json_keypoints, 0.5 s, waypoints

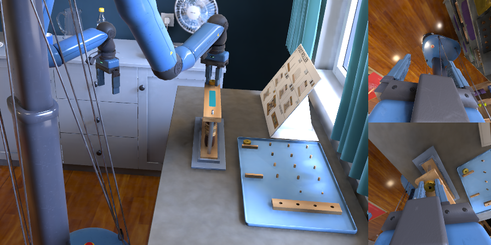R 560 -49 202, 0 0 -100, 47 -89 0, 27. L 256 233 144, 0 0 -100, 10 -100 0, 94. Base. Camera -476 -1188 832, 55 69 -47, 80 -60 4
{"right": {"points": [559.9, -48.8, 322.1, 549.5, -27.8, 202.1, 571.4, -69.6, 202.2]}, "left": {"points": [255.7, 233.5, 264.4, 261.6, 176.3, 144.6, 250.2, 289.7, 144.1]}, "base": [0.0, 0.0, 0.000]}

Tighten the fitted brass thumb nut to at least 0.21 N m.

{"right": {"points": [560.3, -48.4, 321.9, 572.7, -31.6, 201.9, 548.5, -65.7, 201.9]}, "left": {"points": [255.8, 233.4, 264.4, 261.7, 176.2, 144.6, 250.4, 289.6, 144.1]}}
